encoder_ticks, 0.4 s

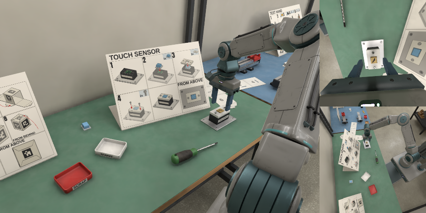R joints 90 49 50 90 -41 61 -105, 358 -477 88, 0 1 -100, 97 -23 0, 59. Torso joints 459. Base. Camera 29 373 636, 50 -67 -54, -79 -61 2
3070,2609,2615,3075,1578,2739,852,59,459,0,0,2048

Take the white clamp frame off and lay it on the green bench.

3066,2617,2610,3054,1576,2745,843,59,459,0,0,2048
